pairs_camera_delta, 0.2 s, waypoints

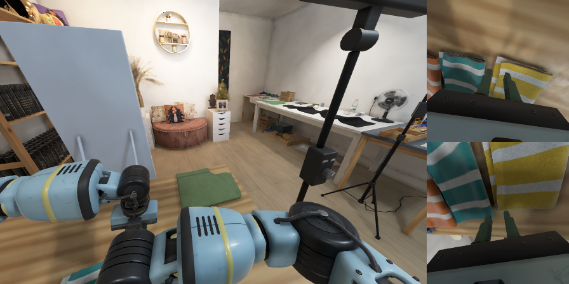R -175 370 281, -25 91 34, 90 9 42, 27. L -237 293 441, -18 91 38, 93 3 38, 26. Base. Head 6 26. Camera 818, 0 -90 -44

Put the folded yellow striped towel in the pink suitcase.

R: position x=+5 y=-27 z=-11 rotation rx=-0.1 ry=+0.0 rz=-0.1 | L: position x=+4 y=-27 z=-12 rotation rx=-0.5 ry=-0.7 rz=+1.4 | base forward=+0 left=+0 turn_left=+0.0 | head pan=+0.1 tilt=+0.0
